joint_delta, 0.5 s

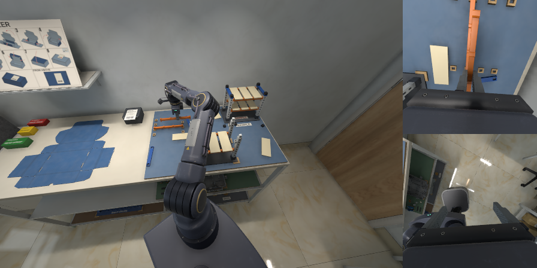R joints 11 3 18 82 -21 97 4, 390 -296 396, 0 0 -100, 0 -100 0, 110. L joints 32 56 -78 58 55 78 62, 310 713 108, 0 1 -100, 50 87 1, 11. Torso joints 575. Base. Head 53 49. Camera 20 63 726, 40 52 -75, 80 -61 0

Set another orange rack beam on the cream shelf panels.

R499499500499501502500500 L230444388681438503554489 B500500500 E499500
